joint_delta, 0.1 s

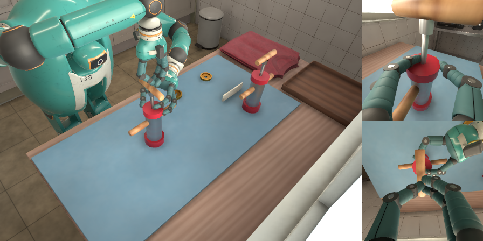R joints 119 42 -77 79 112 -99 -10, 474 -40 1155, 2 -2 -100, 26 97 -1, 0, tips 0 -5 143, 12 6 146, -12 5 147. L joints 50 47 -40 113 -90 29 -116, 466 -33 1039, 27 -94 -20, -96 -28 0, 46, tips 0 39 145, 12 -9 147, -12 -38 146. Torso joints 478. Base. Camera 893 -536 1683, -36 57 -73, 82 57 4

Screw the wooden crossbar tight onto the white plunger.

R500501501504506494503500t500509496i500492496m500492496 L499499500500499499499485t500471493i500522488m500523496 B500500500
